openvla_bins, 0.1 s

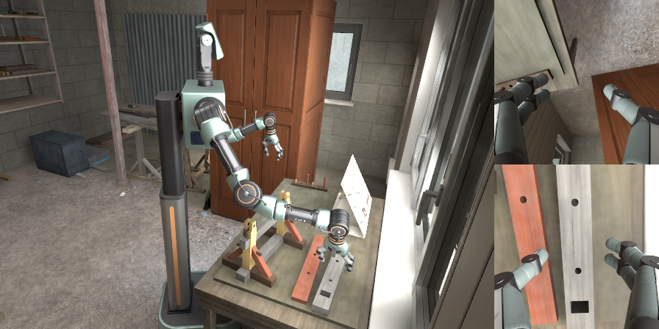R 331 373 1207, 12 77 63, 89 20 -40, 76, tips 0 -47 145, 12 46 147, -12 46 147. L 156 -53 1910, 12 86 50, -74 -26 62, 72, tips 0 45 145, 12 -45 147, -12 -44 146. Base. Camera 915, 3 -92 -40

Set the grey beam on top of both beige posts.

129 134 133 128 128 128 154 128 128 128 128 128 128 128 128 128 128 128 128 128 128 128 147 128 128 128 128 128 128 128 128 128 128 128 128
